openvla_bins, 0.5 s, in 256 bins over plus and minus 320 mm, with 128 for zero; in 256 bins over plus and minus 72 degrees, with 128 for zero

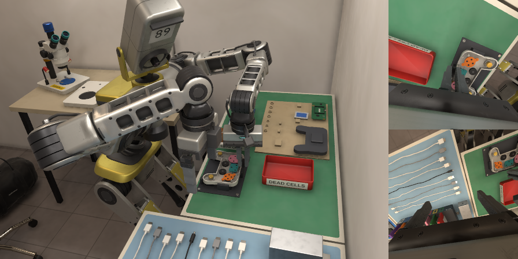R 18 90 760, 9 83 54, 39 -53 75, 110. L 149 98 1036, 9 83 55, -98 -1 18, 9. Base. Camera 738, -9 -83 -54

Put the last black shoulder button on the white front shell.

128 128 128 128 128 128 255 123 137 128 129 137 133 17 128 128 128
